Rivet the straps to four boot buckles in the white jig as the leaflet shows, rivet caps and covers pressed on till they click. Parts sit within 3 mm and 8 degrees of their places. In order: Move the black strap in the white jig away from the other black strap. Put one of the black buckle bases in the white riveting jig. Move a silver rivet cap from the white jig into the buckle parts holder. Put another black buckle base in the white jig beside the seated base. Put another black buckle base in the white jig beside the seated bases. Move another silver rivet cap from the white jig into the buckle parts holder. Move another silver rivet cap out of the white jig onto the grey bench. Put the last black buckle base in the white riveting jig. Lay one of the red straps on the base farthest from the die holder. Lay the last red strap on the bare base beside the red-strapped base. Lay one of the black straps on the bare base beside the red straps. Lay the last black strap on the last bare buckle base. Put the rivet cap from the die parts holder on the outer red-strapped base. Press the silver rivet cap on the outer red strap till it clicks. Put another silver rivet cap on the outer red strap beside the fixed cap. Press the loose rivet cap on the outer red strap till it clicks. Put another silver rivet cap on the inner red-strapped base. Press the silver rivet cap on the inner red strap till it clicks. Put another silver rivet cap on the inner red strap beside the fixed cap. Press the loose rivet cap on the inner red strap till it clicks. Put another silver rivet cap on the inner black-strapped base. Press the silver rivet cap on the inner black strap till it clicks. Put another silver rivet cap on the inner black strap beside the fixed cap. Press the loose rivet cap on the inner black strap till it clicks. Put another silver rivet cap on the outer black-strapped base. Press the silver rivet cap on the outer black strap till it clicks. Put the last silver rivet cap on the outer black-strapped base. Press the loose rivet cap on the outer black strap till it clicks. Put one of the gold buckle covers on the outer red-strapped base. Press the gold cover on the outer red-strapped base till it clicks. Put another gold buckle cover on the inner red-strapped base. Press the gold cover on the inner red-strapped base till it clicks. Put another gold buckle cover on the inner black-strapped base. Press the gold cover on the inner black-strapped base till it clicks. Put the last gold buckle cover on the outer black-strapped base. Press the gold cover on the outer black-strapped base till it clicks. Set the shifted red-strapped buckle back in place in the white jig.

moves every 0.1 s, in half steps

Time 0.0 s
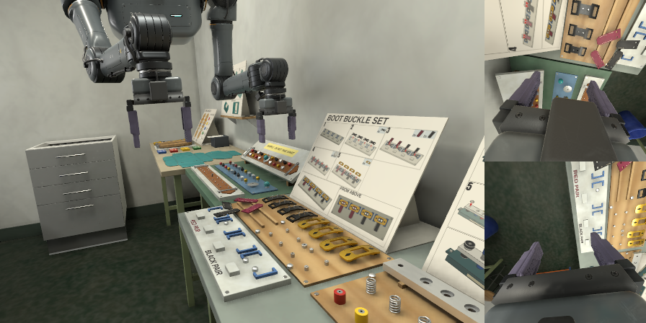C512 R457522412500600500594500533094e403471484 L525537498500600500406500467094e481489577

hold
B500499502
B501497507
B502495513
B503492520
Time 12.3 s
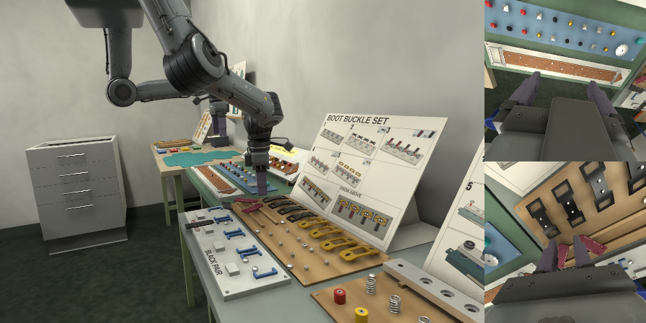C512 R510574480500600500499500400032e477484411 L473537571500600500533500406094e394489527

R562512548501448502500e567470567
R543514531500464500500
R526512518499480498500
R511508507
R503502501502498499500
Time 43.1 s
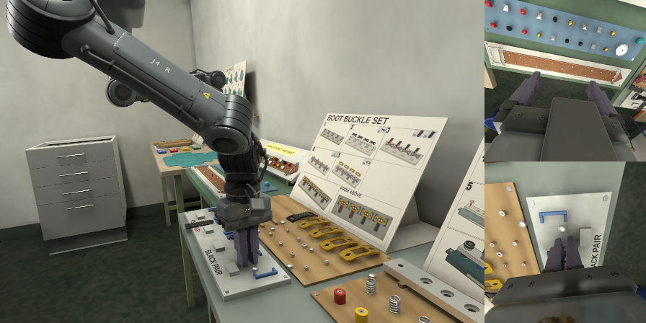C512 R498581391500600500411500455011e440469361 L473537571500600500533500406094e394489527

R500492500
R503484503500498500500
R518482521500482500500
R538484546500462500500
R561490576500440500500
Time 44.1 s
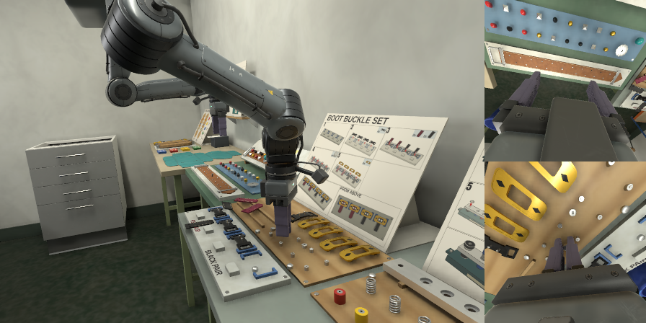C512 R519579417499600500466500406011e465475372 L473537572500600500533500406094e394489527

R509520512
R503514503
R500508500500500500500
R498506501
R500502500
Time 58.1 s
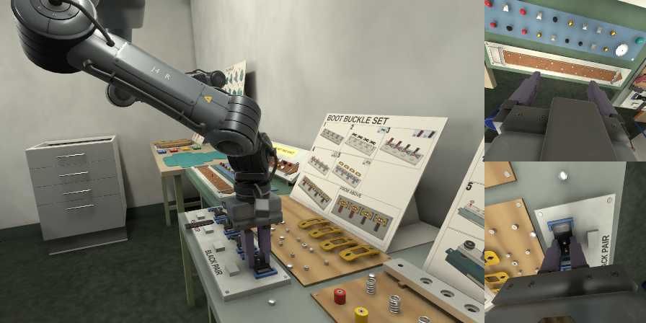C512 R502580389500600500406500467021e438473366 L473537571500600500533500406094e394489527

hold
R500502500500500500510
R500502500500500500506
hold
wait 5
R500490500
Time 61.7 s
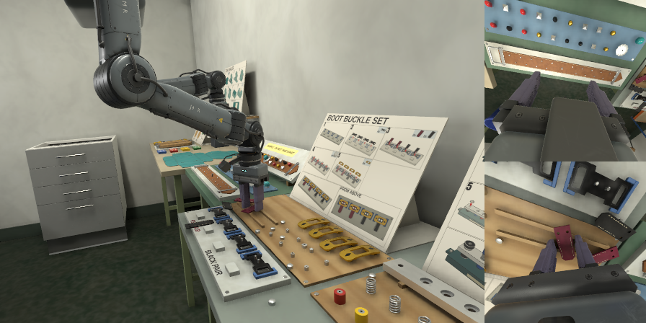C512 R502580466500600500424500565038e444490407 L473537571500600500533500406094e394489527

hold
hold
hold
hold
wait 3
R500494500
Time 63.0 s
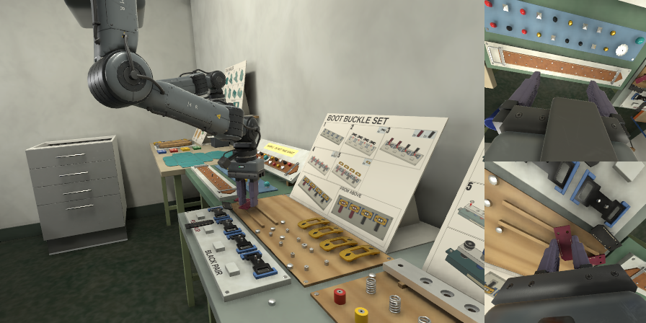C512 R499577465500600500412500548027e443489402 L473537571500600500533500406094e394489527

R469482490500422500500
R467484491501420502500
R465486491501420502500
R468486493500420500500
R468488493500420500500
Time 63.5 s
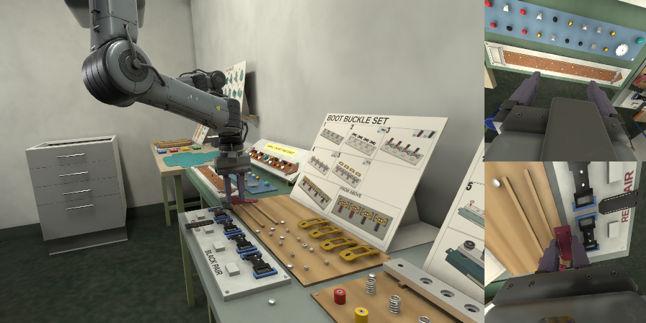C512 R489572463500600500406500467027e447487392 L473537571500600500533500406094e394489527

R468490493500420500500
R467492491501420502500
R467492491501422502500
R467494491500422500500
R468496493500422500500
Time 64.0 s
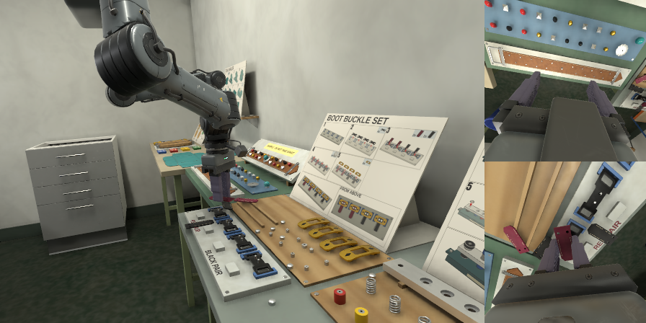C512 R480570460500600500456500410027e458483384 L473537571500600500533500406094e394489527

R468496493500420500500
R468496493500422500500
R469498492499432503500
R476500494499444503500
R484500497500462500500
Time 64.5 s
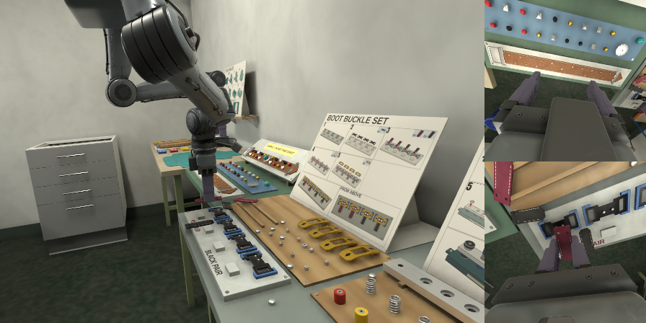C512 R472569458500600500523500403027e470479381 L473537571500600500533500406094e394489527

R490502497500478500500
R496502499500490500500
hold
hold
hold
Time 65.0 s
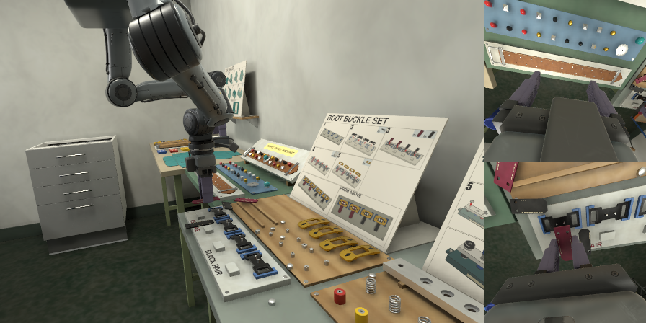C512 R470569458500600500533500406027e472478381 L473537571500600500533500406094e394489527

R504512505
R507524508500498500500
R507528508
R506528504
R503520501
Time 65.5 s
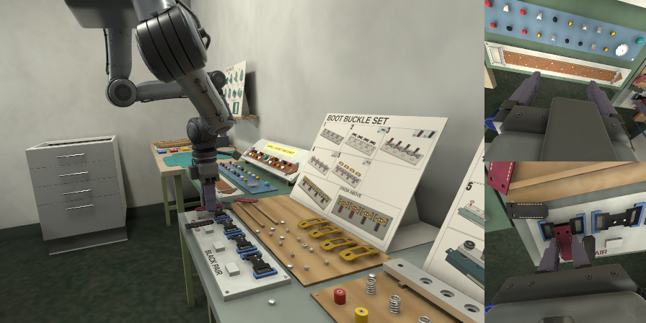C512 R472576459500600499534499406027e474479384 L473537571500600500533500406094e394489527

R500512500
R500514500
R500518500
hold
R500502500
hold
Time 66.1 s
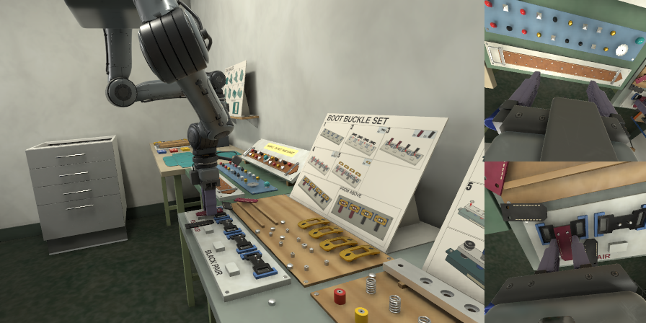C512 R472579459500600500534500406027e474479385 L473537571500600500533500406094e394489527

hold
R500500500
hold
hold
hold
R500500500500500500510
R500500500500500500506
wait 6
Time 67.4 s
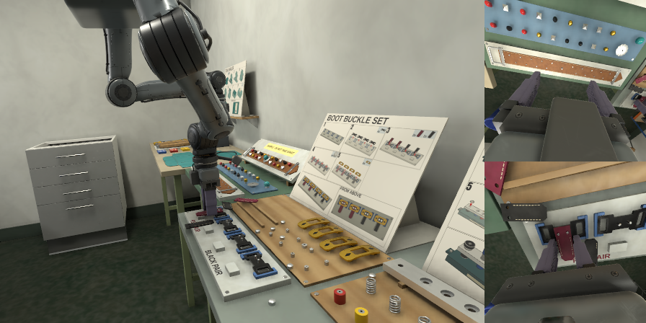C512 R472579459500600500534500406033e474479385 L473537571500600500533500406094e394489527

R500494500
R503488503500502500505
R514476516500514500500
R531466533502528499500
R548478551500542500500
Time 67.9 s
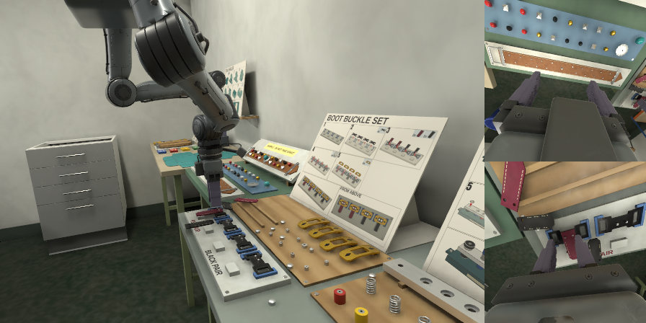C512 R477573464500600500519500402038e472480386 L473537571500600500533500406094e394489527

R559496562501552502500
R564500571500558500500
R564500566500558500500
R557502558500550500500
R547506547499542498500
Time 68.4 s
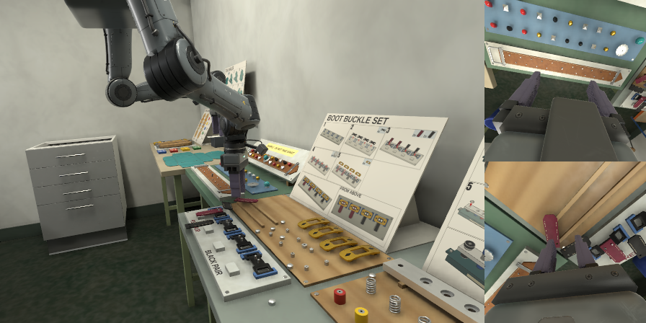C512 R493574482500600500468500405038e469486405 L473537571500600500533500406094e394489527

R531508533499528498500
R519510518500516500500
R511506507500508500500
hold
R498500501
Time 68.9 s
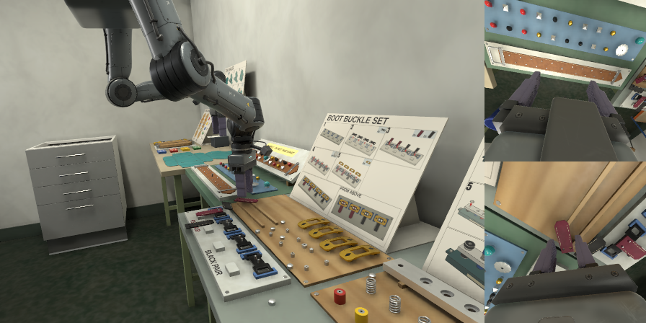C512 R497575485500600500458500409038e470487411 L473537571500600500533500406094e394489527

hold
R500502500
R501516502500498500500
R501530502
R501524502
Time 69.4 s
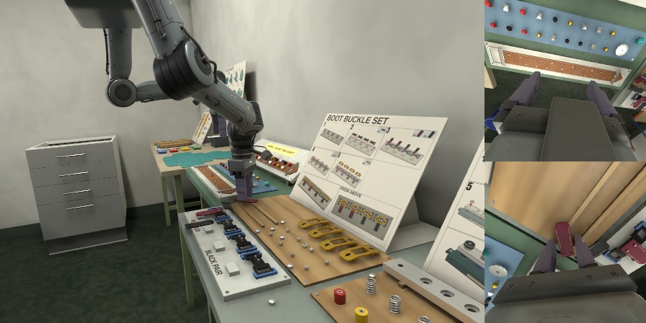C512 R497579486500600500458500409038e472486412 L473537571500600500533500406094e394489527

R500512500
hold
R500502500
R500500500502498499480
hold
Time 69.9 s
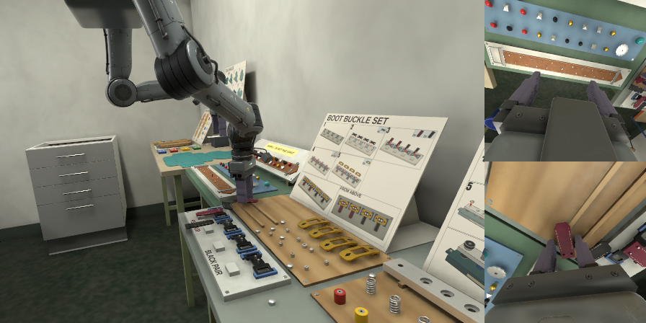C512 R497580486500600501459501409038e472486413 L473537571500600500533500406094e394489527

R499500498500500500500
hold
hold
hold
hold
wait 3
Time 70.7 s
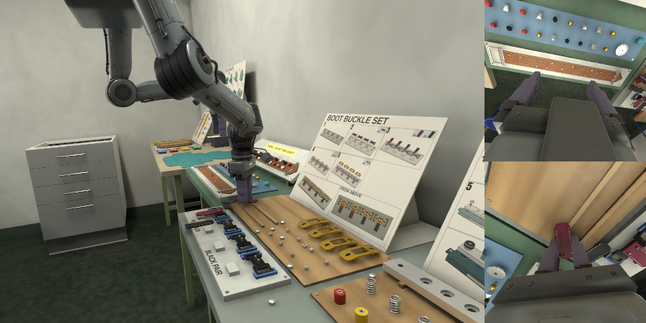C512 R497580485500600500459500409027e472486412 L473537571500600500533500406094e394489527

R501494502
R500488500500504500500
R497486491500518500500
R491488480500538500500
R486488467500560500500
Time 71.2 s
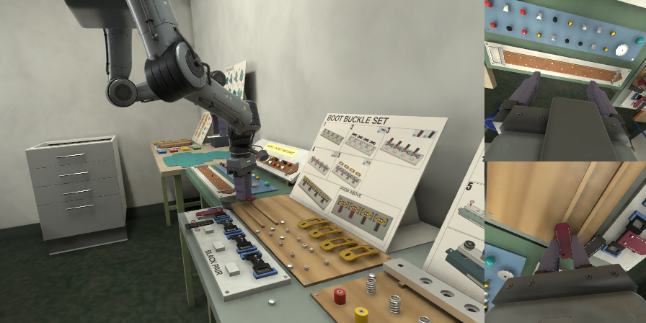C512 R496577483500600501441500419027e468487410 L473537571500600500533500406094e394489527

R483486459500576500500
R484486455498582501500
R484488457498582501500
R483490459499582498500
R482494457499582498500
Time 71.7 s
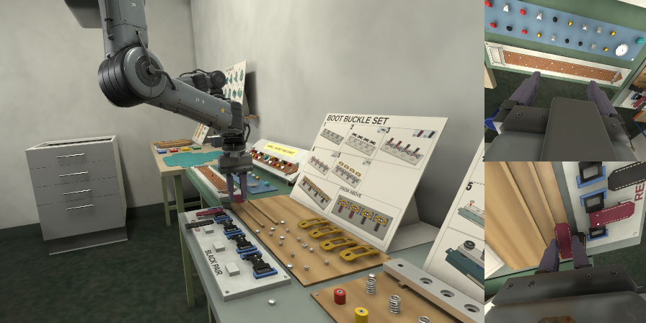C512 R491574471500600500401500486027e450489400 L473537571500600500533500406094e395489527

R482496456500582500500
R482498457500582500500
R483500459500582500500
R483500459500582500500
R482502457499582498500e440488494
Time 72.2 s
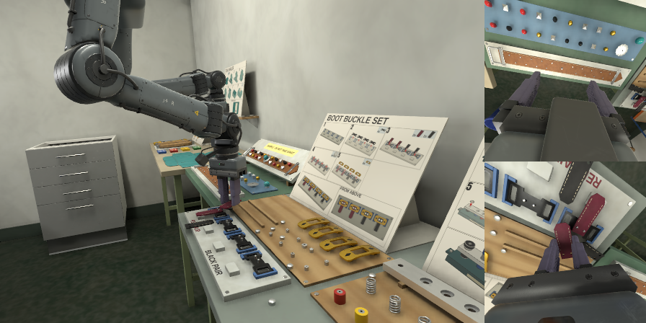C512 R486573459500600500421500561027e433486395 L473537571500600500533500406094e395489527

R482504457499580498500e442488500
R485504463500572500500e454490502
R489506470500558500500e465492504
R493506481500540500500e475494507
R494504489500524500500e487496505
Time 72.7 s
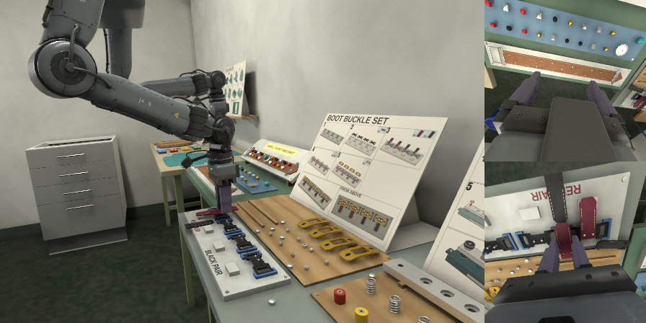C512 R483575450500600500465500594027e420484396 L473537571500600500533500406094e394489527

R498502494e494498502
Re498500501
hold
hold
R497502480
R493502458
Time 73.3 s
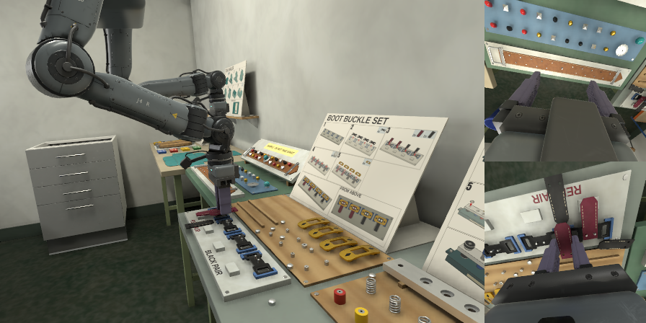C512 R482575448500600500467500594027e419483395 L473537572500600500533500406094e394489527

R488502443
R487504441
R491504457
R495502474
R498504488
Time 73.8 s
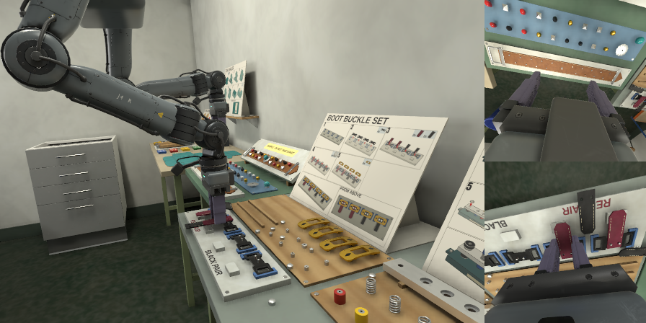C512 R480576436500600501467500594027e411479393 L473537571500600500533500406094e394489527

R499506496
R500512500
R501516502
R500512500
R500504500
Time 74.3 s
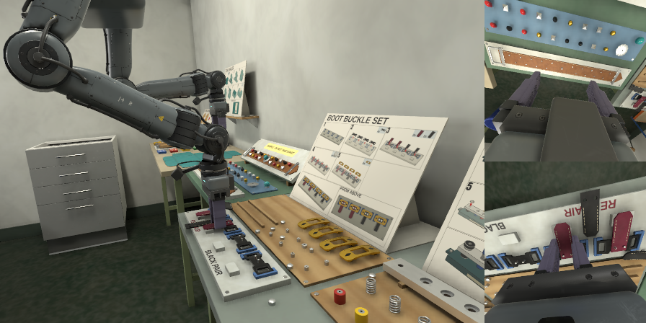C512 R480579435500600500467500594027e412480393 L473537571500600500533500406094e394489527

hold
hold
R500500500
hold
hold
hold
R500500500500500500510
R500500500500500500506
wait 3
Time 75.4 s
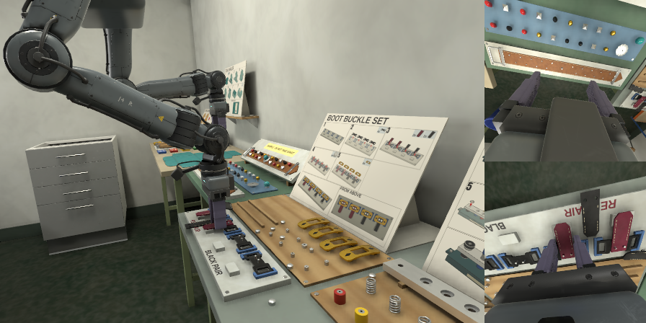C512 R480579435500600500467500594033e412480393 L473537571500600500533500406094e394489527

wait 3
R500496500
R496490501500500500505
R479486512
R460484525
R446488532
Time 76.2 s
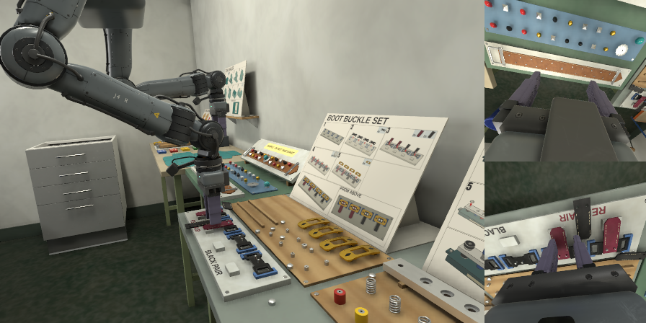C512 R475576438500600500467500594033e410478391 L473537571500600500533500406094e394489527

R444494533
R456502525498500501500
R474506516
R490504508
hold
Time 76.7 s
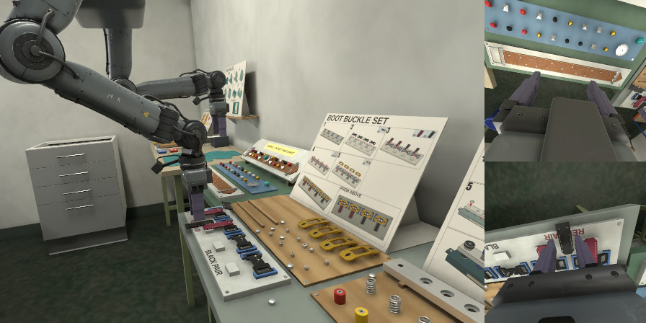C512 R465576444500600500467500594038e411477387 L473537571500600500533500406094e394489527

hold
hold
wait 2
R500516500
R500530500
R501524502
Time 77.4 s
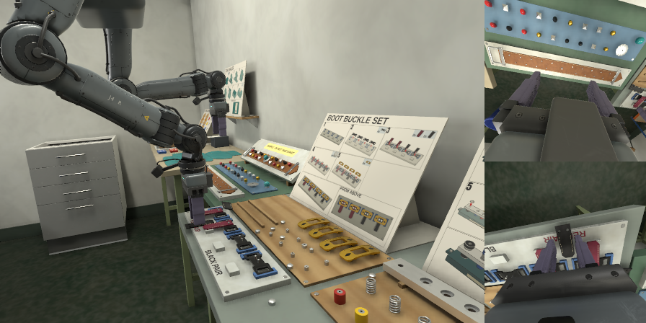C512 R465579444500600499467500594038e412478388 L473537571500600500533500406094e394489527

R501512502
R500506500
hold
hold
R500500500500502500480
hold
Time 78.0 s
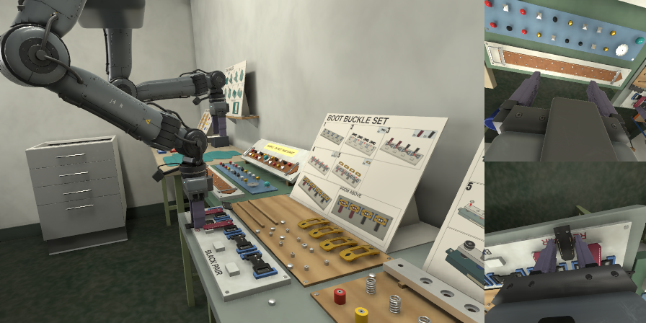C512 R465581444500600500468500595038e412478389 L473537571500600500533500406094e394489527

hold
hold
hold
hold
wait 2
R500492500
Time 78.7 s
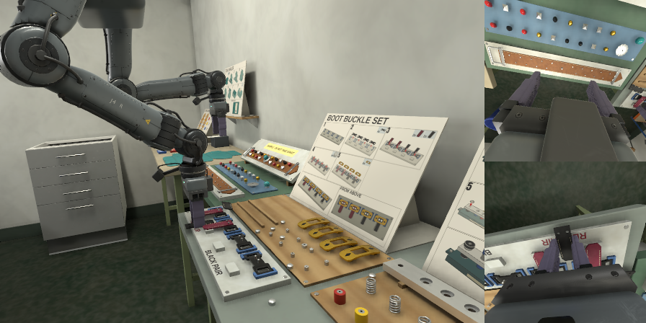C512 R465581444500600500468500595027e412478389 L473537571500600500533500406094e394489527

R502484499500496500500
R504484494500482500500
R508486487500464500500
R513488478500444500500
R516490475500430500500
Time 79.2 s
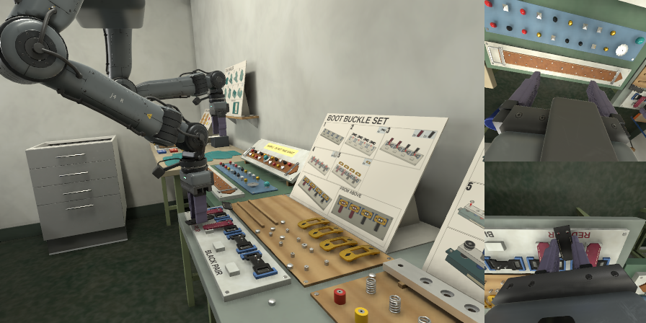C512 R467577441500600499444501583027e415477382 L473537571500600500533500406094e394489527

R518490472500424500500
R516492473501422502500
R516492473501422502500
R516492473500424500500
R516494473500422500500
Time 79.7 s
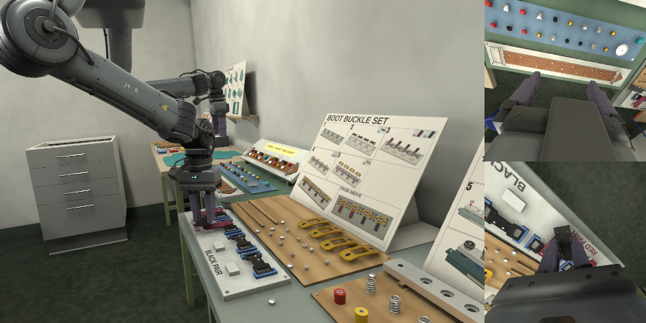C512 R471575434500600499403501522027e427474371 L473537571500600500533500406094e394489527

R518494472501422502500
R518496472501424502500
R516498473500424500500
R516498473500424500500
R518498472500424500500
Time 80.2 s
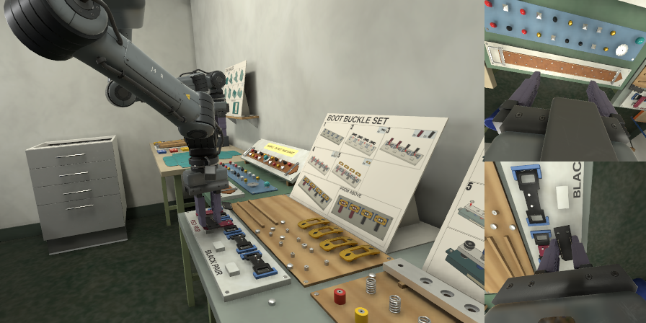C512 R476574426500600500414500450027e443470361 L473537571500600500533500406094e394489527

R516500473501422502500
R516502473501422502500
R518502472500424500500
R516502473500424500500
R516502473500422500500
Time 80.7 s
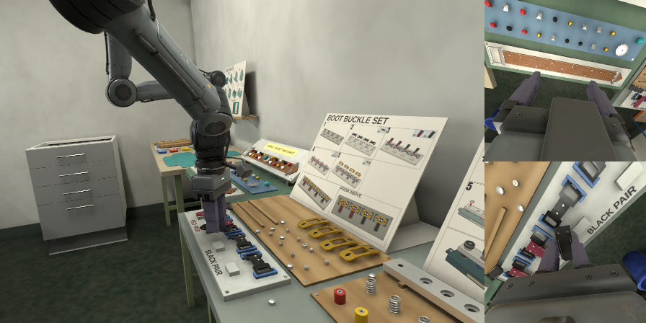C512 R481574418500600500471500404027e459463355 L473537571500600500533500406094e394489527

R516504473500424500500
R515504476500434500500
R512504481500446500500
R509504488500462500500
R506502494500478500500
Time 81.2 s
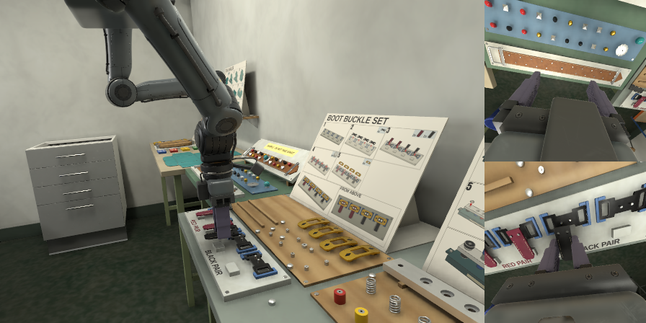C512 R484575412500600500528500404027e467458353 L473537571500600500533500406094e394489527

R501502497500490500500
hold
R500500500
hold
R502500499
R510502498
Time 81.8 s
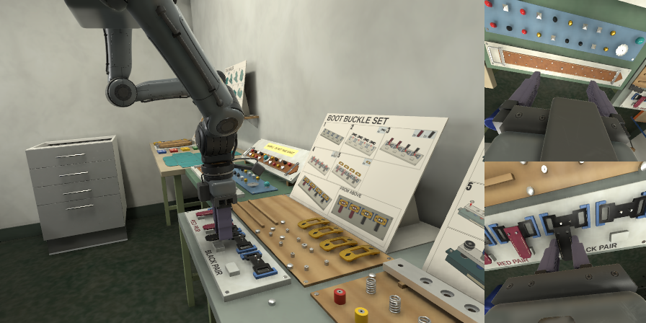C512 R485575412500600500532500405027e467458353 L473537571500600500533500406094e394489527

R520502497501498502500
R520502497
R514504497
R504506499
R500506500
